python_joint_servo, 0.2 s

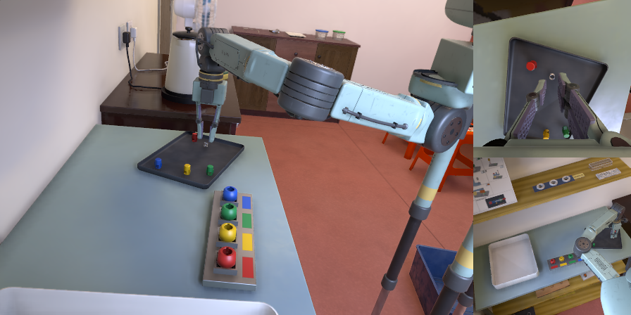R joints -39 103 88 94 77 91 32, 753 -87 50, 0 0 -100, -100 -4 0, 21. Torso joints 560. Camera 579 837 440, 8 -90 -44, -98 -14 11
arm.servo_j([-0.672, 1.801, 1.538, 1.636, 1.338, 1.590, 0.558])
arm.gripper.move(0.021)
torso.move(0.560)

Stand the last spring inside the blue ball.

arm.servo_j([-0.673, 1.786, 1.554, 1.645, 1.353, 1.573, 0.555])
